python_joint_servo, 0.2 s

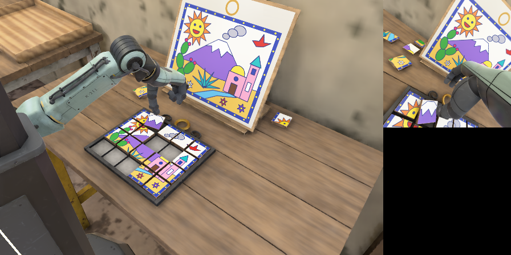R joints 105 6 111 12 -82 -19, 10 -510 76, 0 0 -100, 11 -99 0, 64, tips 20 14 149, 31 98 150, 8 98 150, -13 49 80. Torso joints 708. Base. Camera -623 -89 674, 57 -47 -68, -64 -77 0
arm.servo_j([1.828, 0.110, 1.938, 0.218, -1.438, -0.323])
arm.gripper.move(0.064)
arm.move_thumb(0.020, 0.014, 0.149)
arm.move_index(0.031, 0.098, 0.150)
arm.move_middle(0.008, 0.098, 0.150)
arm.move_ring(-0.013, 0.049, 0.080)
torso.move(0.708)
base.move(0.000, 0.000, 0.000)

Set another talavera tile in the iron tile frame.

arm.servo_j([1.752, 0.055, 2.001, 0.030, -1.411, -0.041])
arm.move_thumb(0.020, 0.014, 0.148)
